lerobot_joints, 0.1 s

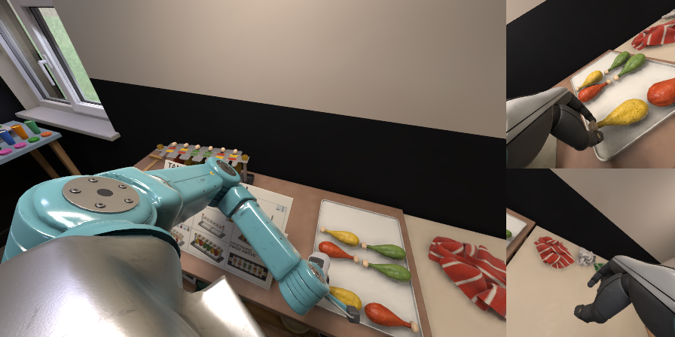R joints 45 49 -9 111 51 -101 21, 492 -371 333, 0 -1 -100, 100 1 0, 26, tips 15 18 125, 15 75 125, 7 44 74. L joints 57 35 -101 121 9 -92 128, 379 122 54, 10 -18 -98, -88 -48 0, 9, tips 15 -29 124, 16 -61 125, 7 -44 68. Torso joints 391. Base. Head 50 40. Camera 96 66 638, 49 59 -64, 77 -64 0
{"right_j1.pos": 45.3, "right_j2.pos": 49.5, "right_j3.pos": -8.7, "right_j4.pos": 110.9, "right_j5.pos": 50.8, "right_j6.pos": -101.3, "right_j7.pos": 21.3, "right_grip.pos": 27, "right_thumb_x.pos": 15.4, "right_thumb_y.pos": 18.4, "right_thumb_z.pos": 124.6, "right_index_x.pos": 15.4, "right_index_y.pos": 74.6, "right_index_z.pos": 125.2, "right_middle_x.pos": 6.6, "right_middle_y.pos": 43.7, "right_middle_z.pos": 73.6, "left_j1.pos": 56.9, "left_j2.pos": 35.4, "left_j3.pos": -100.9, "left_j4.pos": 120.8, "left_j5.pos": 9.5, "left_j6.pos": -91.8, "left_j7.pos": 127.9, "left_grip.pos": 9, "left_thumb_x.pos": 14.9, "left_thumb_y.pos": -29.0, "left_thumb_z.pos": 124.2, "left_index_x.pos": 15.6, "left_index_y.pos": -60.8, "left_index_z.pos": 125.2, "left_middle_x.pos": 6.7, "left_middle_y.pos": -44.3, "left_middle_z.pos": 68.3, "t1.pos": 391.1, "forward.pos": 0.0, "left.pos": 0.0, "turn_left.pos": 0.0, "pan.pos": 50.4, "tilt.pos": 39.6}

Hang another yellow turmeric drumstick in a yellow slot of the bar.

{"right_j1.pos": 45.3, "right_j2.pos": 49.5, "right_j3.pos": -8.7, "right_j4.pos": 110.9, "right_j5.pos": 50.8, "right_j6.pos": -101.3, "right_j7.pos": 21.3, "right_grip.pos": 27, "right_thumb_x.pos": 15.5, "right_thumb_y.pos": 18.4, "right_thumb_z.pos": 124.7, "right_index_x.pos": 15.3, "right_index_y.pos": 74.7, "right_index_z.pos": 125.2, "right_middle_x.pos": 6.6, "right_middle_y.pos": 43.7, "right_middle_z.pos": 73.8, "left_j1.pos": 63.1, "left_j2.pos": 29.1, "left_j3.pos": -97.7, "left_j4.pos": 121.0, "left_j5.pos": 22.1, "left_j6.pos": -103.6, "left_j7.pos": 122.1, "left_grip.pos": 0, "left_thumb_x.pos": 16.0, "left_thumb_y.pos": -33.5, "left_thumb_z.pos": 123.2, "left_index_x.pos": 16.6, "left_index_y.pos": -56.3, "left_index_z.pos": 124.2, "left_middle_x.pos": 6.7, "left_middle_y.pos": -44.3, "left_middle_z.pos": 66.1, "t1.pos": 391.3, "forward.pos": 0.0, "left.pos": 0.1, "turn_left.pos": 0.0, "pan.pos": 50.3, "tilt.pos": 39.6}
